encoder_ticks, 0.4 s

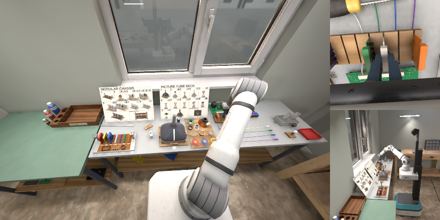R joints 36 56 74 -4 48 149, 594 -400 72, 0 -6 -100, 5 100 -6, 11. Torso joints 479. Base. Camera 4 146 771, 69 -4 -72, -5 -100 0
2457,2681,2894,2007,2595,3748,11,479,0,0,2048

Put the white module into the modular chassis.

2466,2687,2873,2038,2625,3718,0,479,0,0,2048
